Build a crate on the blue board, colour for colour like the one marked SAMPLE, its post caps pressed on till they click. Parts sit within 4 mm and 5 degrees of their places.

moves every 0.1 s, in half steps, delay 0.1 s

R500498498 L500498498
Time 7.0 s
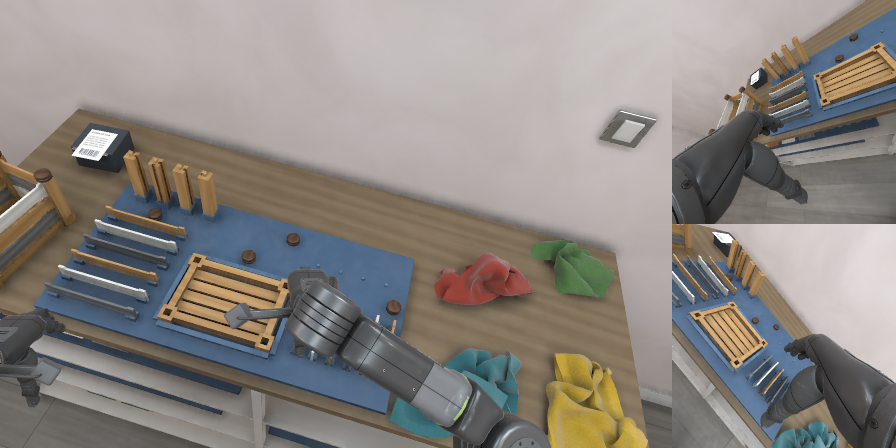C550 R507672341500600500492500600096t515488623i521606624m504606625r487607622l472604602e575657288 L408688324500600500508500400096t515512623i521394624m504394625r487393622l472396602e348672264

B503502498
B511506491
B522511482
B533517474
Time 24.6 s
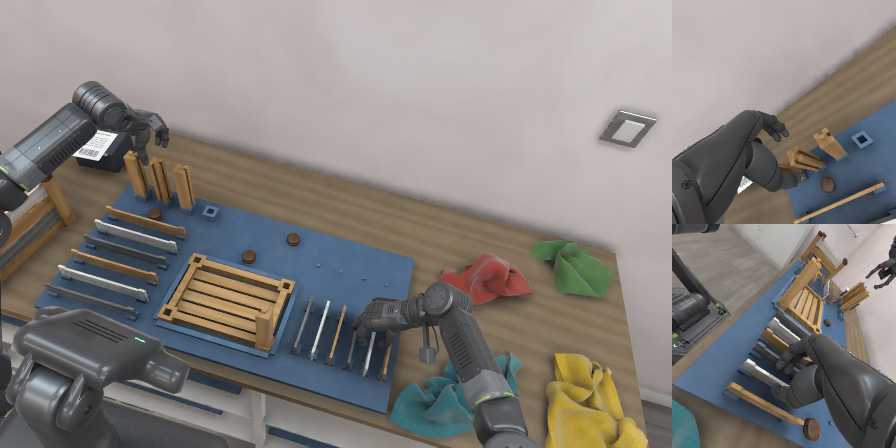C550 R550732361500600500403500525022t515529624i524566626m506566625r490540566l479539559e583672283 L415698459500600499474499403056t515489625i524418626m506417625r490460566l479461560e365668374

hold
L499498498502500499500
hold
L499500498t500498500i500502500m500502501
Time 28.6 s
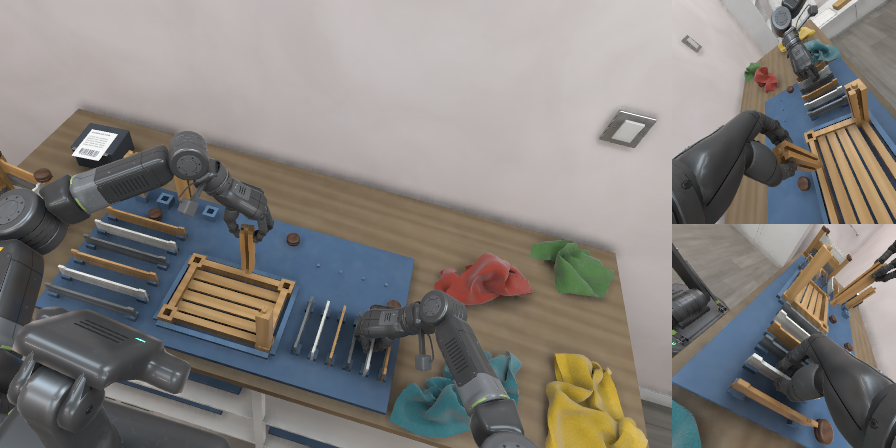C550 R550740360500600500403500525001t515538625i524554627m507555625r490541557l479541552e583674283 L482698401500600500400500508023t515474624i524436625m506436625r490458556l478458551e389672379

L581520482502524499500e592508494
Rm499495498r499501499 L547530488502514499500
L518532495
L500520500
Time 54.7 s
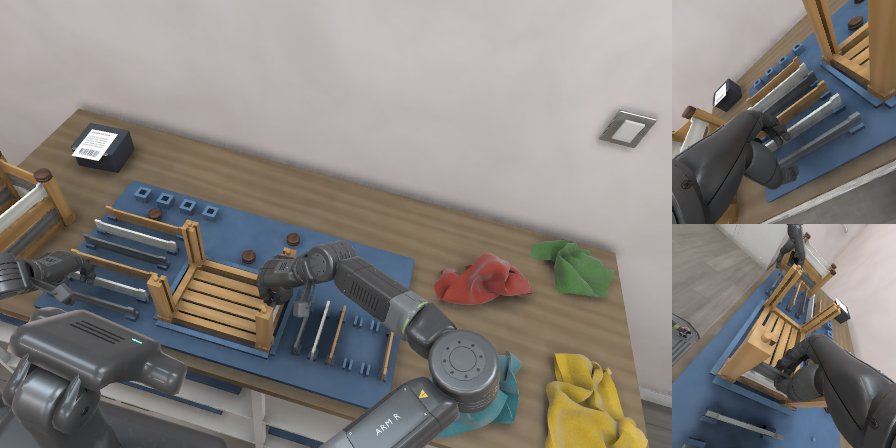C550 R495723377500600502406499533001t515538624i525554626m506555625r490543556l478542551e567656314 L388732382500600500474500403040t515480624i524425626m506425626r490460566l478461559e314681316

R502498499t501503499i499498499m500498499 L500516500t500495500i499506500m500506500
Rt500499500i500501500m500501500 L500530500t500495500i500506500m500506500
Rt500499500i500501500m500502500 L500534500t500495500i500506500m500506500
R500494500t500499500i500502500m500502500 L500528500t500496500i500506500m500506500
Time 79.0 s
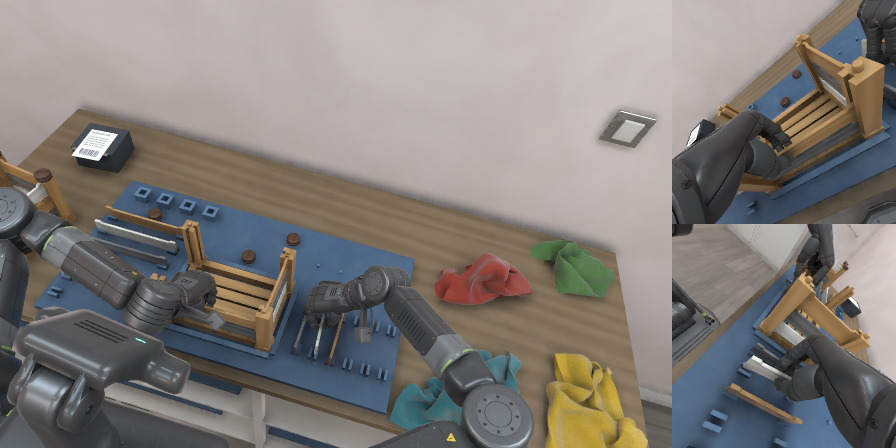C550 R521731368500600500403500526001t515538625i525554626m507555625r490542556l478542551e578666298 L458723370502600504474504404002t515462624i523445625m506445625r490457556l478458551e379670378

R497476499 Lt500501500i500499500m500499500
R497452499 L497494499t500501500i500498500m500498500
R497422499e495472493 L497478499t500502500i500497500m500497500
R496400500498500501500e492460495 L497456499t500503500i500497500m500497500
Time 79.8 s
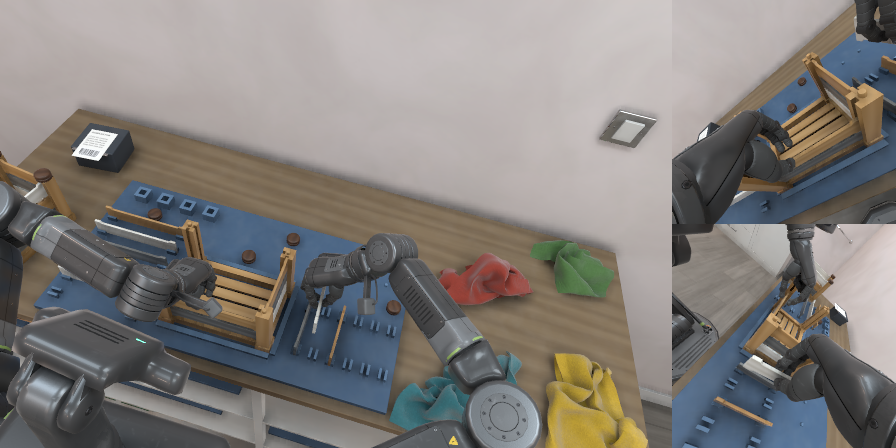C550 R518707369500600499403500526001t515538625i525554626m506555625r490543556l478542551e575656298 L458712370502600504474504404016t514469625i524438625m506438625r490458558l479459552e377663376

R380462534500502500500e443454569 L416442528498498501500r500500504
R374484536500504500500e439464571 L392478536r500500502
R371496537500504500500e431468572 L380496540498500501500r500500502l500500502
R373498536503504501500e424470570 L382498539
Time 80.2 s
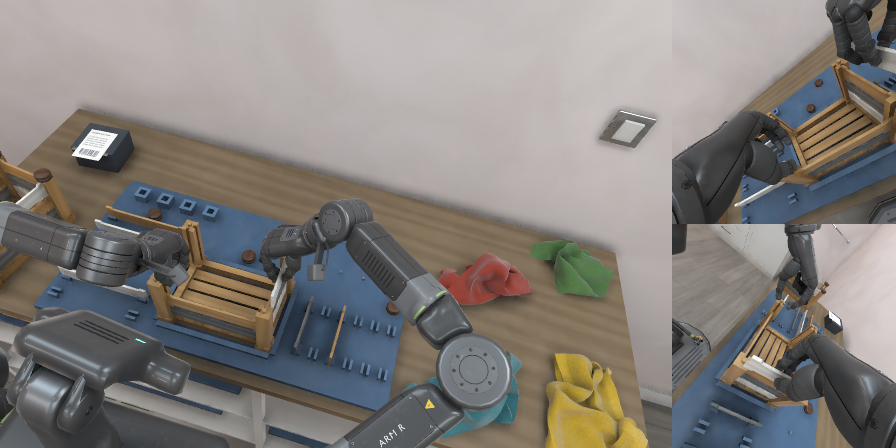C550 R494695376500600498404501528001t515538625i525554626m506555625r490543556l478542551e564646312 L443697375502600503474503403022t515472625i524435625m506435625r490459564l478461558e359661369

R374498534503504501500e416474567 L384498538499500503500r500501501
R376496533501504502500e409478565 L384498538499500503500r500501501
R376498535501504502500e404484561 L385504540499500503500
R379498536503504501500 L389510539499500503500r500500501
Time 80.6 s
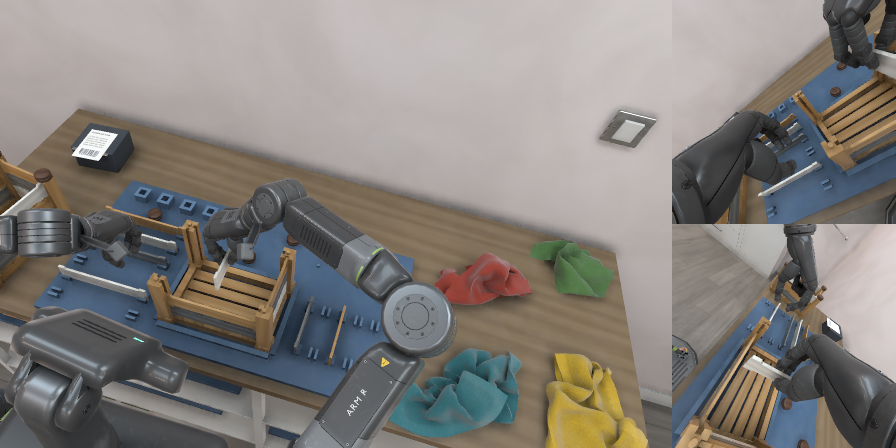C550 R467695384500600497405501530001t515538625i525554626m506555625r490543556l478542551e545640326 L417697384501600501474502403022t515472625i524435625m506435625r490459565l478461559e334670353

R390502532e412516556 L398536535
R408504527503502501500e431534550 L411562530
R443514518501502502500e458534536 L439588519499500503500
R472522506501502502500 L466604511
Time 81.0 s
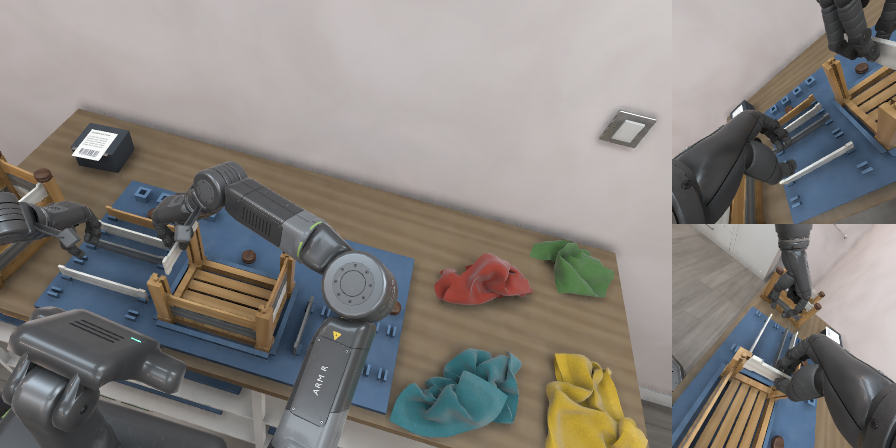C550 R443695391500600498405501532001t515538625i525554626m506555625r490543556l478542551e527642338 L395705392500600500474500404022t515472625i524435625m506435625r490460566l478461560e321678334

R494518500 L490602502
L499590496
L501564497
L501544497
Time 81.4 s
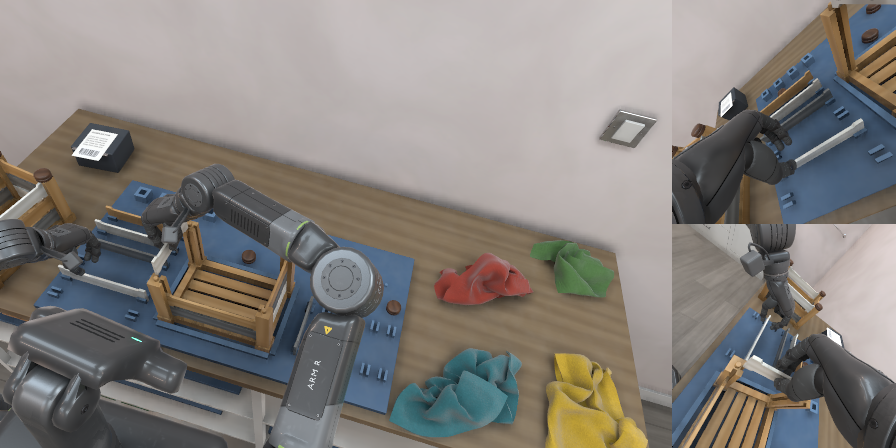C550 R439699392500600498406500533001t515538625i525554626m506555625r490543556l478542551e524645341 L390724394499600499474499404022t515472625i524435625m506435625r490459566l478461560e318682327

L501520497
hold
hold
hold
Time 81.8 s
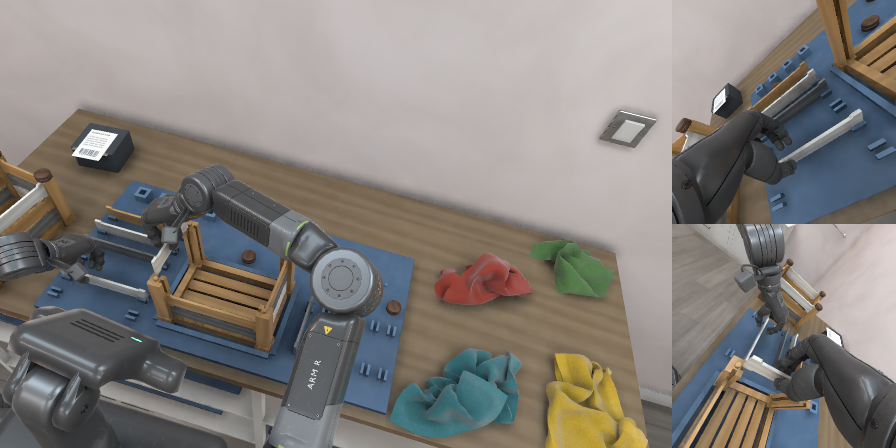C550 R439699393500600498406500533001t515538625i525554626m506555625r490543556l478542551e524645340 L390732394500600500474500403022t515472625i524435625m506435625r490459566l478461560e317682327

hold
R503498497 L504496499
R505498496 L506496498
hold
R504496499
hold
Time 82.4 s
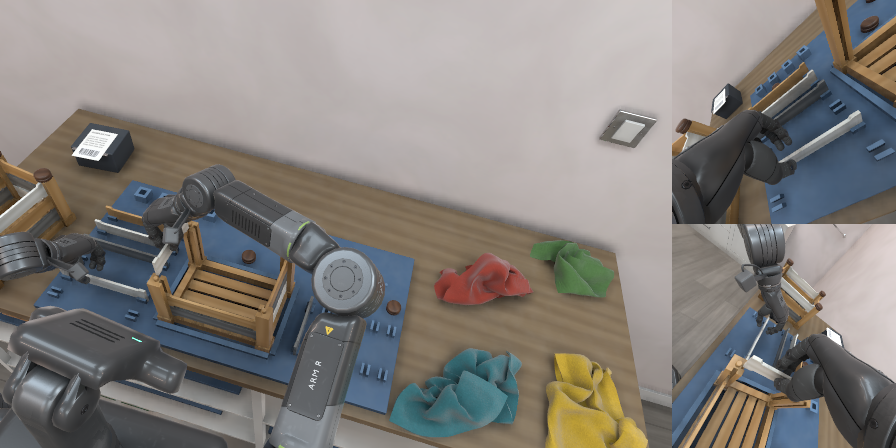C550 R439699392500600498406500533001t515538625i525554626m506555625r490543556l478542551e525645340 L391732394500600500474500403022t515472625i524435625m506435625r490459566l478461560e318682327

hold
R501500497503500501500 L502514499500498500500t500494500i500505500m500505500
R501504497505500502500 L502530499
R503508497 L501536497t500494500i500505500m500505500
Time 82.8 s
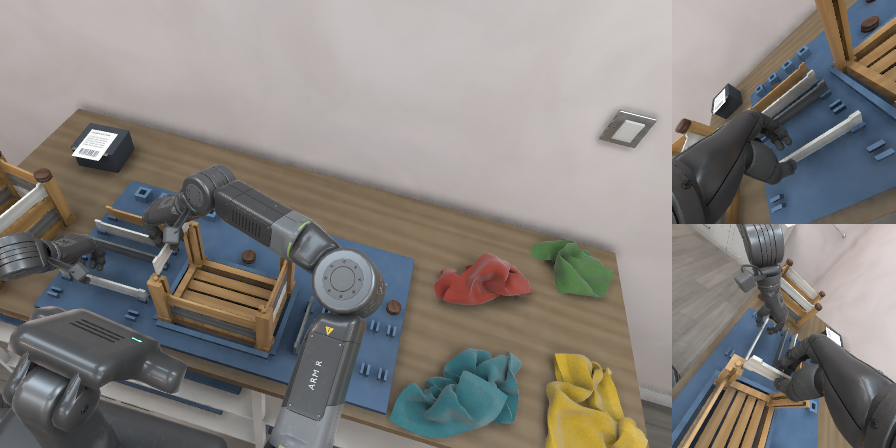C550 R439699392500600498406500533001t515538625i525554626m506555625r490543556l478542551e525645340 L391732394500600500474500403022t515472625i524435625m506435625r490459566l478461560e318683328

R501510497 L501528497501500497500t500494500i500505500m500505500
R501510497 L501514497t500495500i500505500m500505500
R500510496 L501504497500500500500t500494500i500505500m500505500
Lt500494500i500505500m500505500
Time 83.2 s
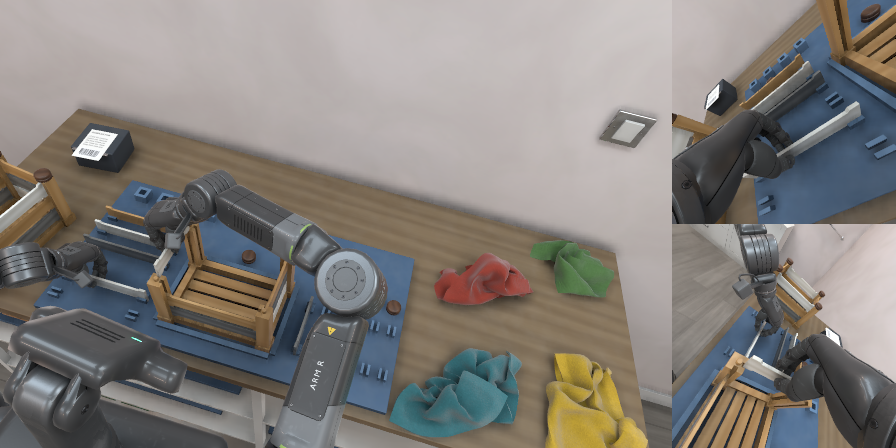C550 R439701393499600500406499533001t515538625i525554626m506555625r490543556l478542551e526646340 L391740394501600500475500403006t515463625i524443626m506443625r490459566l478461560e318683327

R501500497 Lt500498499i500501500m500501500
Lt500493497i499503498m500502498r500500499l501500499
Lt501489496i499504498m500504497r500500497l501500497
R501498497 Lt501486495i499506498m500506497
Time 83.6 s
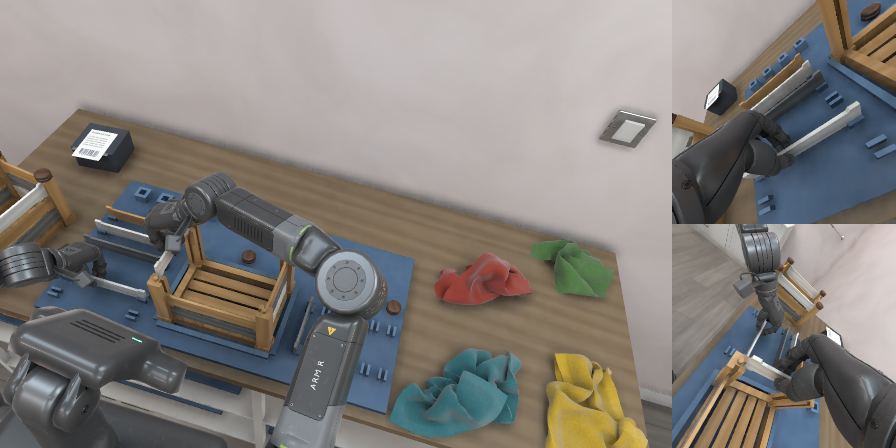C550 R439702392499600500406499533001t515538625i525554626m506555625r490543556l478542551e526646341 L391740394500600500475500403003t515462625i524444626m506444626r490459566l478461559e318683328

Lt501488496r500500497l501500497
R503506497 Lt501488496r500500497l501499497
R503522497500498500500 L502494499
R501542497e499518509 L500490500r500500497l500500498
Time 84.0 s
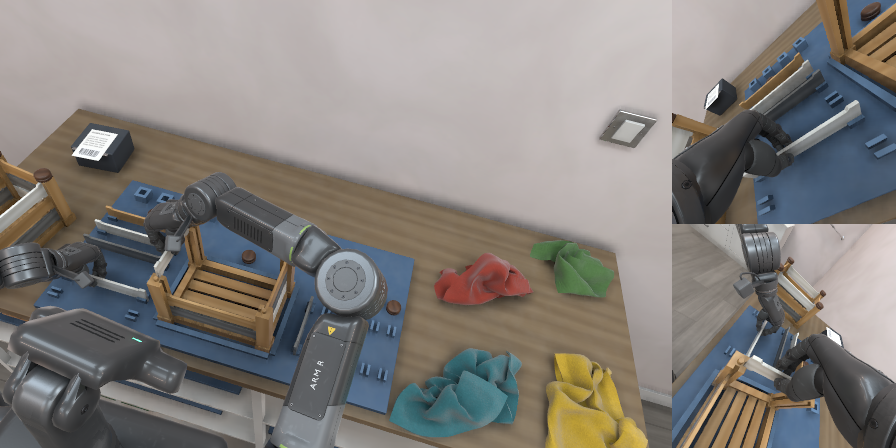C550 R439703392499600500406499533001t515538625i525554626m506555625r490543556l478542551e526647341 L391740394500600500475500403002t515461625i524445626m506444625r490460562l479461556e318683328

R501558497e500524511 L499486498r500500497l500500498
R501572497e499530513 L501480497
R502580499e499534513 L503472497
R501578497e493534516 L501464497r500499498l500499499
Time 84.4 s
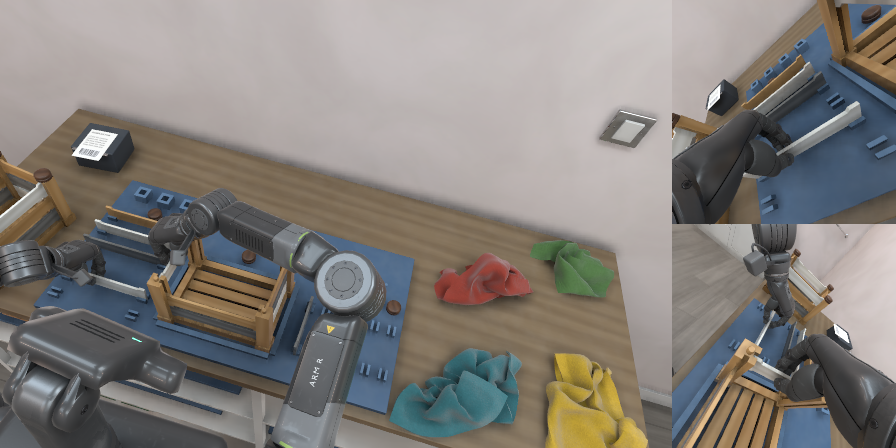C550 R439713392499600500405499532001t515538625i525554626m506555625r490543556l478542551e526652343 L390738394500600500475500403002t515461625i524445626m506445625r490460559l479460553e318683327

R501572497e494532513 L501464497
R501556497e497528510 L501472497
R503544497e497522508 L501486497t502488496r499499499l500499499
R501526497e495510504
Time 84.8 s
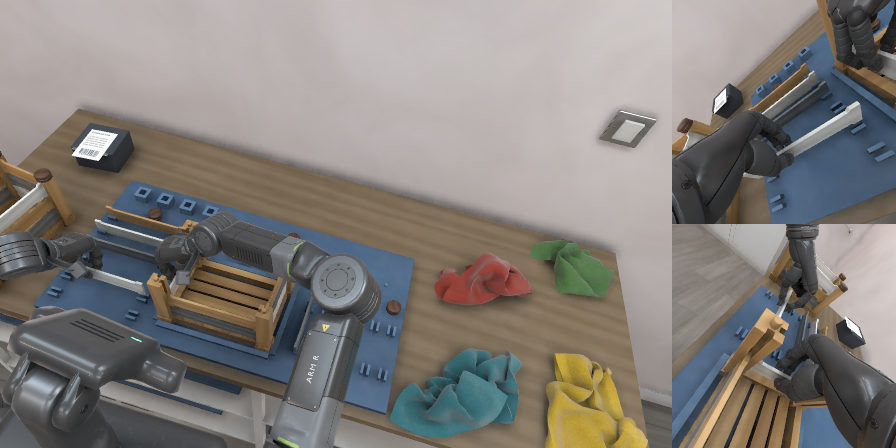C550 R439729392499600500405499532001t515538625i525554626m506555625r490543556l478542551e525659346 L391732394500600500475500403002t515461625i524445626m506445625r491459557l479459552e317682327

hold
Lr500498499
hold
hold
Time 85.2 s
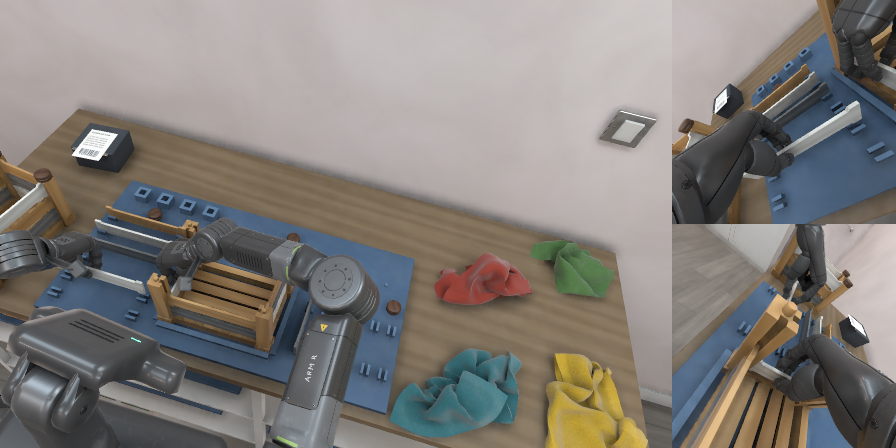C550 R439734392499600500405499532001t515538625i525554626m506555625r490543556l478542551e525660346 L391731394500600500475500403002t516461625i524445626m506445625r490457556l478458551e317682327

Rt501506498i499496499m500497499
R501496497t499500500i500499500m500499500
Rt500499500i500501500m500501500
R502494499t500499500i500502500m500502500
R502478499t500498500i500503500m500503500
R501456497t500498500i500503500m500503500 L501492497
R501428497t500492500i499510500m500508500r500498503l501498502 L501478497502500499500
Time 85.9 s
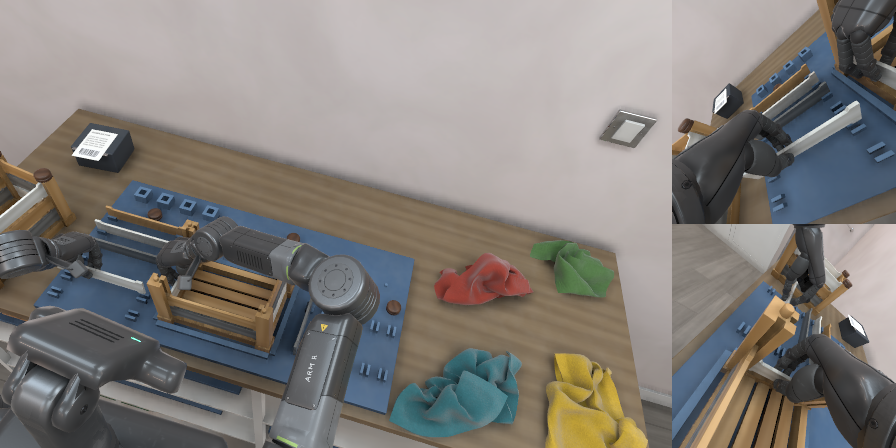C550 R439733392499600500405499532005t515536625i525556626m507557625r490543556l478542551e525659346 L391731394500600500475500403002t516461625i524445626m506445625r490457556l478458551e317682327

R501406497i499509499r500499503l500499503e502460484 L501458497
R504388499r500498506l501498505e499450481 L501434497502500499500
R507382495r500500504l500499504e500450478 L501414497503500497500
R534394487e523458472 L507398495503500497500
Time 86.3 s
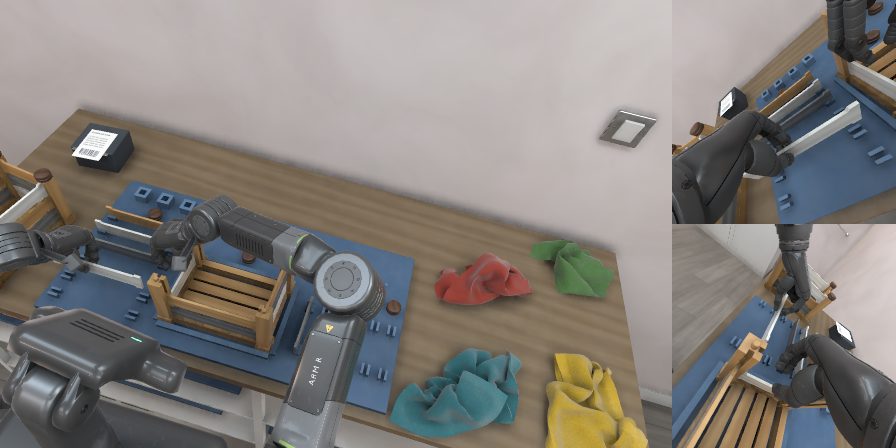C550 R439714393499600500405499532022t515529625i524565625m507565625r490542560l478540554e526651343 L391723394501600501475501403002t516461625i524445626m506445625r490457556l478458551e317681327

R565416479498498501500r500500502l500500502e555474464 L514388492503500497500
R597454469i500499500r500500502e578488457 L543396483
R615484464500496500500r500500502l501500502e591504452 L573416474502500499500e534466566
R620498462r500500502e593514447 L596450465
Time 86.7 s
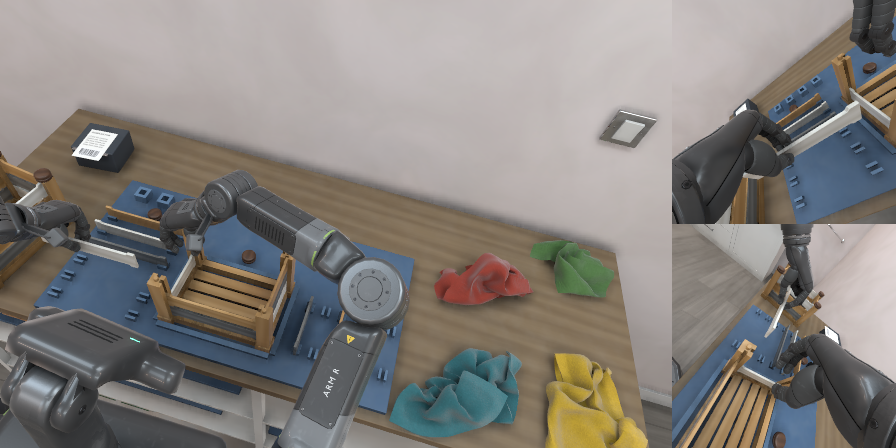C550 R451697389498600500405498531023t515528625i524566625m507566625r490541563l478540558e537645335 L394701392504600503475504403002t516461625i524445626m506445625r490457556l478458551e320678333

R622500461499496498500e587518443 L607476461500500500500
R620500462r500499501e582520436 L613492458
R619500463499496498500r500499501e575524434 L613496458
R620502462e571526429 L614498456
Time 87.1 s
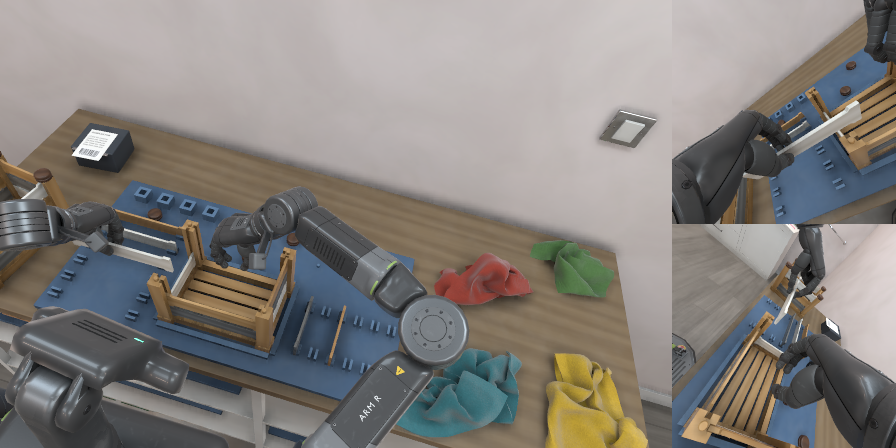C550 R477697381499600501404499529022t515528625i524565625m507566625r490541565l479539559e556648322 L416695385504600503475504403002t516461625i524445626m506445625r490457556l478458551e332670351

R618512461499496498500e564534432 L614498456500502500500i498507497
R608536464e554542440 L612498457
R594564470e547548445 L609498460
R565590479497498499500e535550463 L596500465
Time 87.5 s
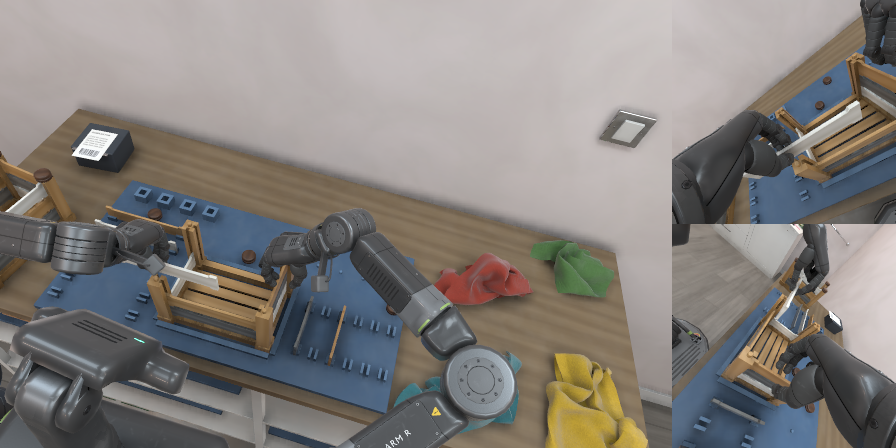C550 R502700373500600501404499527022t515528625i524565625m507566625r490540566l479539559e571656307 L440695376504600504474504404002t516461625i524445625m506445625r490457556l478458551e355660367

R538606487e522550485 L578502470
R513602495e510540498 L548512481
R501588497e506534504 L522520489
R495564498e501524508 L504516494
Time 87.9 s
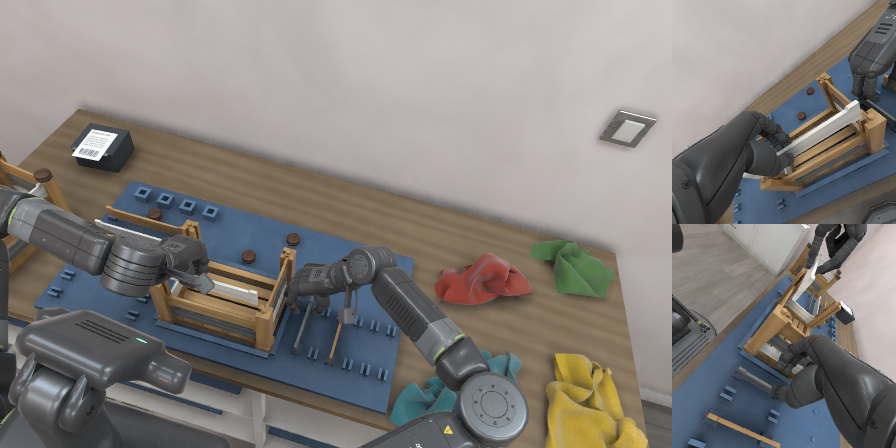C550 R512722371499600499403500526022t515528625i524565625m507566625r490540566l479539559e576666302 L458696370503600504474504403002t516461625i524445625m506445625r490457556l478458551e376655374

R496544500502500499500e500518506
R497520499e501510502
Re499502503
hold
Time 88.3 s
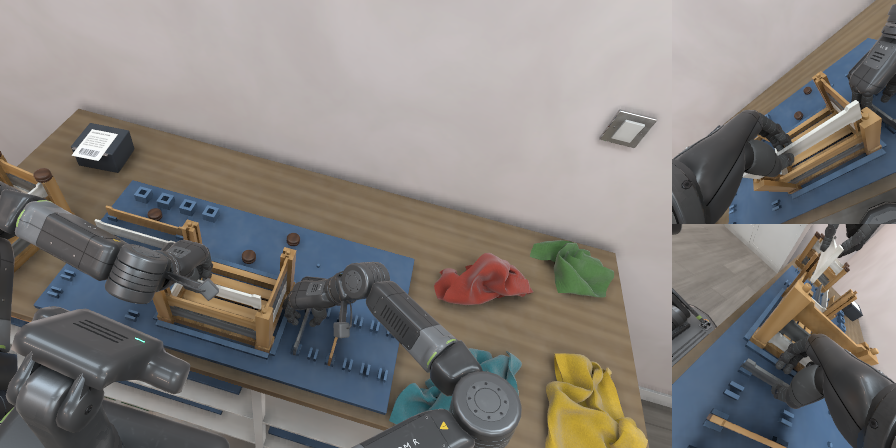C550 R512732371500600500403500526022t515528625i524565625m507566625r490540566l479539559e576670303 L458698370504600504474504403002t516461625i524445625m506445625r490457556l478458551e377656374

hold
hold
hold
R497498499 L496498500
R496498500
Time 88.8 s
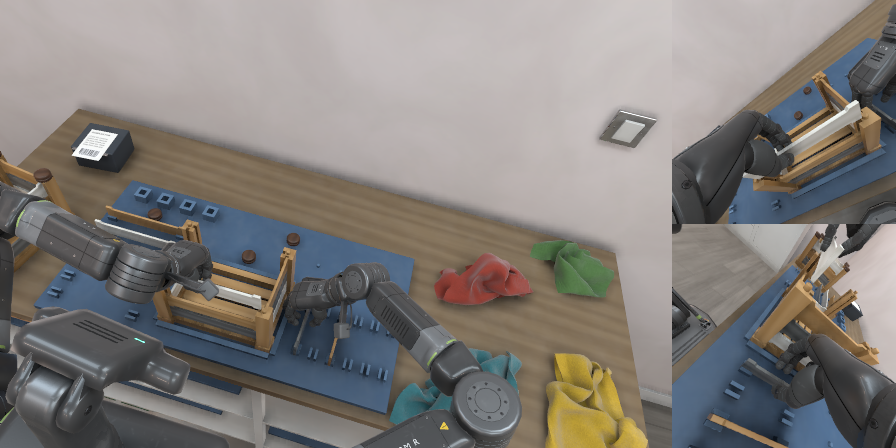C550 R512732371500600500403500526022t515528625i524565625m507566625r490540566l479539559e576669303 L458698370504600503474504404002t516461625i524445625m506445625r490457556l478458551e377656374

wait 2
R497498499 L497498499
hold
R497504499t500507500i500495500m500495500 L497500499
R497520499 L497506499499500503500
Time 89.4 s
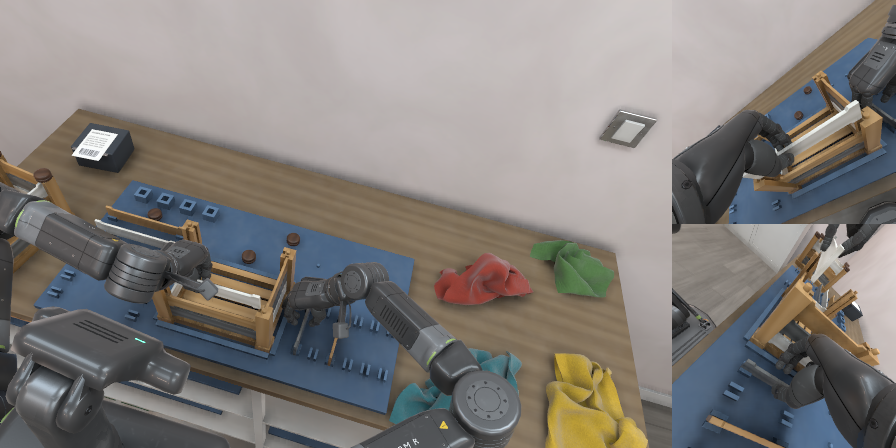C550 R511732371500600500403500526022t515528625i524565625m507566625r490540566l479539559e576669304 L458698370504600503474504404002t516461625i524445625m506445625r490457556l478458551e376656374

R497532499t500507500i500495500m500495500 L497510499
R499532498t500506500i500495500m500495500 L499510498
R499524498t500506500i500495500m500495500 L499510498
R497510499500500500500t500506500i500495500m500494500 L499510496
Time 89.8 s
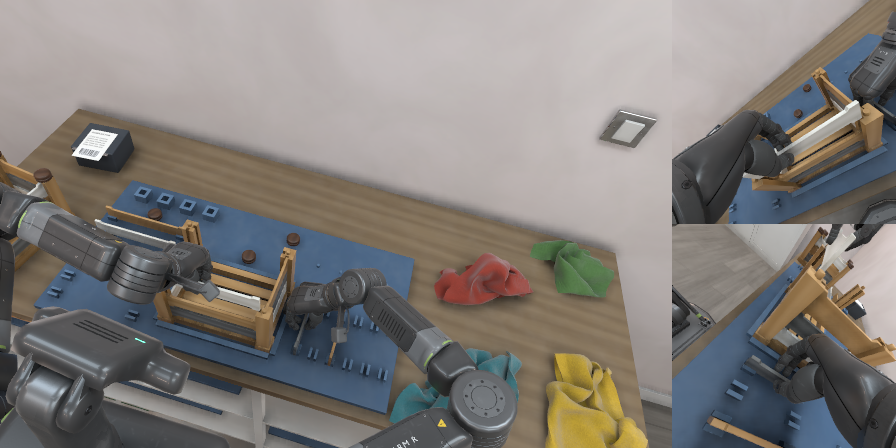C550 R511738371500600500403500526009t515536625i524559625m507560625r490540566l479539559e576672305 L458700370502600503474503403002t516461625i524445625m506445625r490457556l478458551e377657375

Ri500494500m500494500 L497508497
Rt501506498i499498499m500499499 L497504499
R499498498t501511496i499497498m499498498r500500499l500500499
Rt502515495i498496498m499496497r500500497l500500497
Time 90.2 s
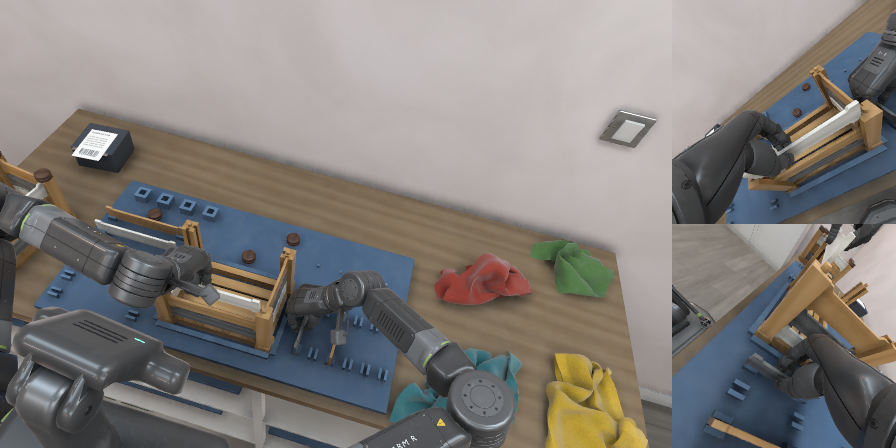C550 R511740371500600500403500526003t515537626i524555626m507555626r490540566l479539559e576673305 L458702370502600503474504404002t516461625i524445625m506445625r490457556l478458551e377658375

Ri498494498m499494497
Rr500500497 L499506498
R497496499i499493497r500500497l501501498 L499526498
R497492499l501501498 L499542498
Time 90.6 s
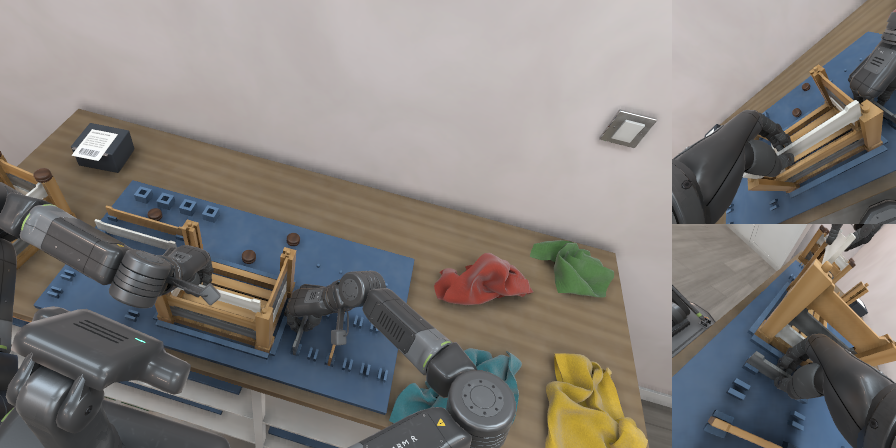C550 R511740371500600500403500526001t515540625i523556626m506557626r490540563l478540556e576673305 L458703370502600503474503403002t516461625i524445625m506445625r490457556l478458551e377659375

R497486499r500500497l501501498 L497542499
R499480498l500500498 L497532497
R499472498r500501497l500500498 L497514497
R497466499
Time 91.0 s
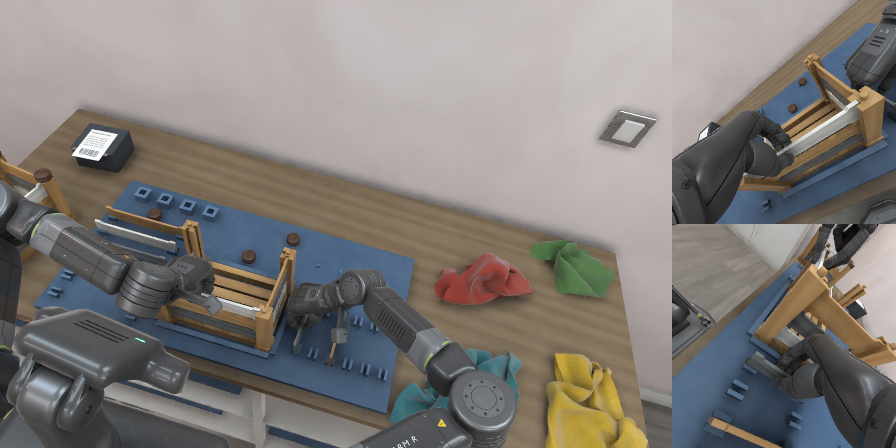C550 R511738371500600500403500526001t515540625i524556625m506556625r490540560l479541554e576672305 L458711370502600503474503403002t516461625i524445625m506445625r490457556l478458551e378664377

R497464499t501512495r500501498l500501498e497480499 Li499506498
R497470499
hold
Rr499501499
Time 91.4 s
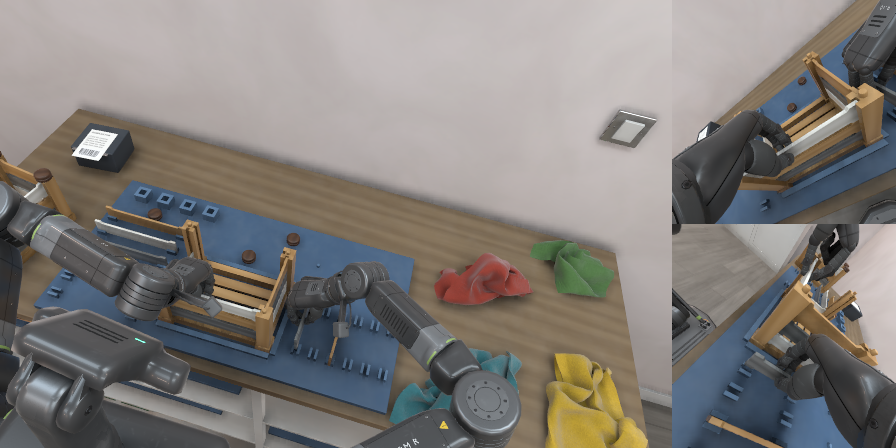C550 R511731371500600500403500526001t514540624i524556625m506556625r490541557l478541551e576669304 L458712370502600503474503404002t516461625i524445625m506445625r490457556l478458551e378664377

R499498498 L499498498501500502500
hold
L499498498500500500500
hold
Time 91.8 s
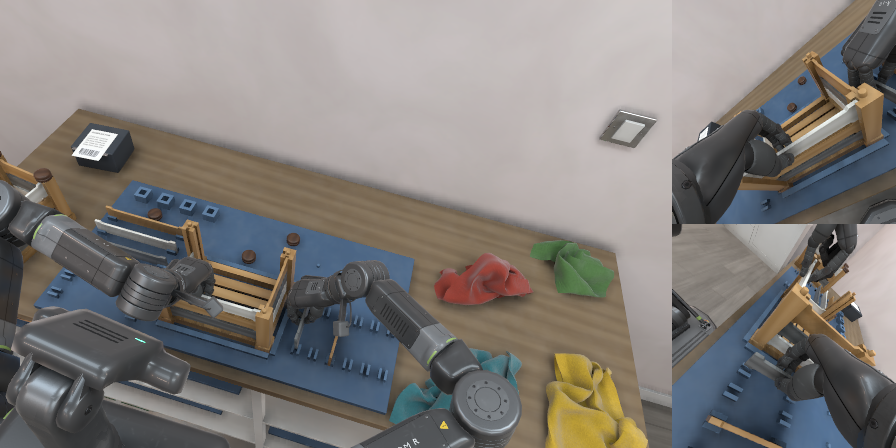C550 R511731371500600500403500526001t514540624i524556625m506556625r490542556l478542551e576669304 L458712370501600503474503404002t516461625i524445625m506445625r490457556l478458551e378664377

R497494499 Lt501491497i499505498m499505498
R497480499 L497498499t500496499i500502499m500502499
R497460499501500502500 Lt500501500i500499500m500499500
R499432498501500504500 L497496499t500501500
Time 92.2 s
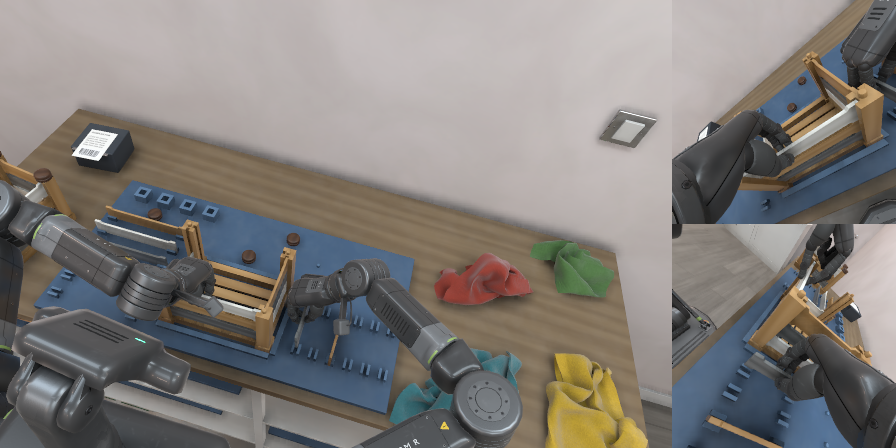C550 R511728371500600500403500526001t514540624i524556625m506556625r490542556l478542551e576668304 L458712370502600503474503403003t515462625i524444625m506444625r490457556l478458551e378664377

R499410498503500503500 L497494499t500502500i500498500m500498500
R496392500504500505500e496464489 L497478499t500502500i500497500m500497500
R488382502502500506500e490458497 L496458500t500505500i500495500m500495500r500501501l500500501
R459394510501500504500e479456519 L482436509t500508500i500492500m500492500r500502504l500502504
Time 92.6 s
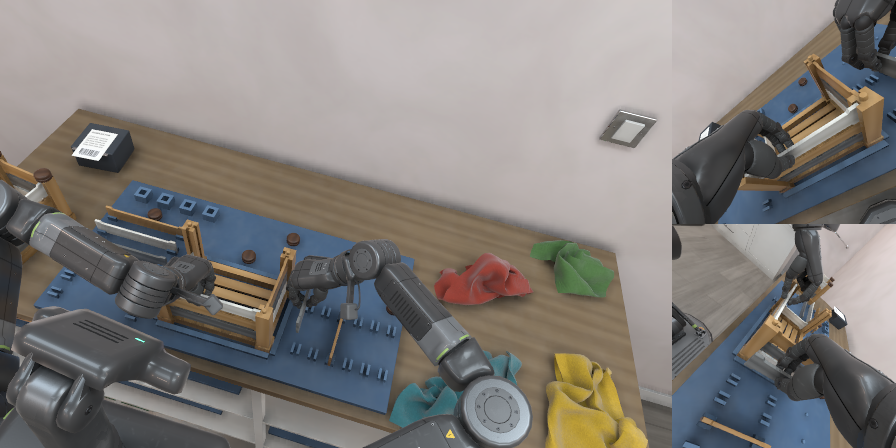C550 R511709371496600502403496526001t514540624i524556625m506556625r490542556l478542551e576664301 L458709370502600503474503404008t515464625i524442625m506441626r490457556l478458551e378663376

R426420520501500502500e467460543 L463426525r500501503l500501503
R398454529501500502500e453458561 L433444549r500502506l501502505
R383482535e445464568 L408476568498500501500m500499500r500501504l500500503
R378496534500502500500e436470574 L395494577r500500504l500500503
